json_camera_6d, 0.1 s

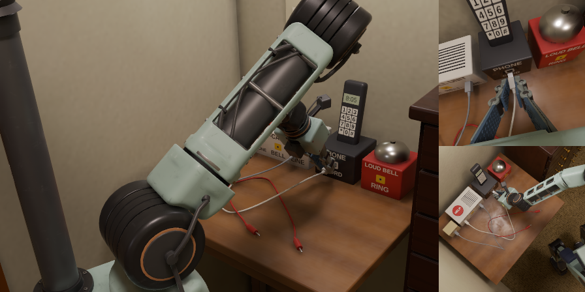R 249 43 1290, 47 47 75, 74 25 -62, 14. Camera 707, -7 -89 -46
{"arm": {"position": [0.249, 0.043, 1.290], "rotation": [0.484, -0.844, 0.232, 0.741, 0.254, -0.622], "gripper": 0.014}}

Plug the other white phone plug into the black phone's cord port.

{"arm": {"position": [0.253, 0.041, 1.293], "rotation": [0.483, -0.845, 0.229, 0.741, 0.255, -0.621], "gripper": 0.008}}
